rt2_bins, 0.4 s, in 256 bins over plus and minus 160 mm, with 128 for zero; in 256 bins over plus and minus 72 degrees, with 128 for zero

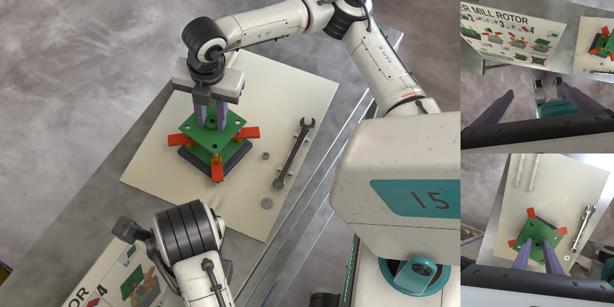R 457 -305 134, 0 0 -100, -100 7 0, 31. L 354 118 346, 0 0 -100, 0 -100 0, 128. Base. Camera 235 343 1221, 14 -47 -87, -97 -23 -3

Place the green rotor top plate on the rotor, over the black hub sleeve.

0 128 128 109 128 128 128 211 128 128 128 128 128 128 0 128 128 128
